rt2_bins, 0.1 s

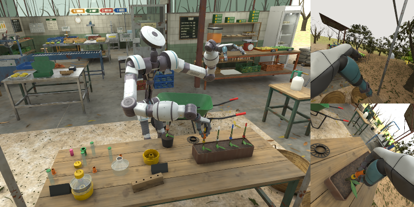R 775 -22 225, 21 5 -98, 1 100 5, 11, tips 21 40 153, 34 73 155, 9 70 154. L 591 451 714, 81 -20 -55, -49 -75 -44, 119, tips 21 14 152, 30 -130 154, 6 -130 154. Base. Camera 1609 -964 1041, -77 48 -42, 54 84 -2

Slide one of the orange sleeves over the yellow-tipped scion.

0 128 128 122 128 130 128 255 128 128 128 128 128 128 128 128 128 128 128 128 128 128 128 0 128 128 128 128 128 128 128 128 128 128 128 128
